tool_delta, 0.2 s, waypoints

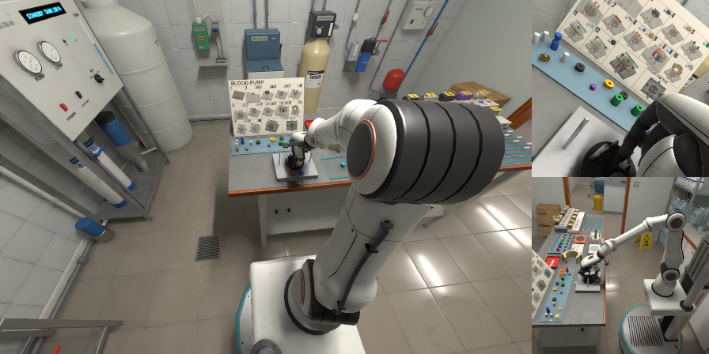R 145 611 616, -1 100 2, -11 -2 99, 11, tips 24 44 154, 25 87 156, 9 64 91, -14 60 80, -31 60 73. Base. Camera 671, 0 77 64, 100 0 0

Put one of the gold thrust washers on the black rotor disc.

R500500500500500500504t500498500i499505500m500498510r500499505l501497508 B500500500
